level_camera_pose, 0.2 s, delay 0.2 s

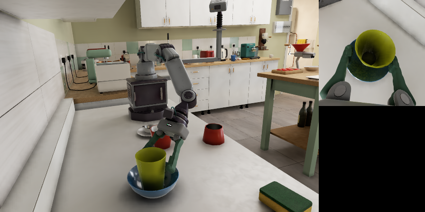R -24 308 513, -50 64 -58, -75 0 66, 92. Camera 391, -1 28 96, 100 5 0
R494577378450564442425500566092

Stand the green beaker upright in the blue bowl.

R498567383449565443425499566100
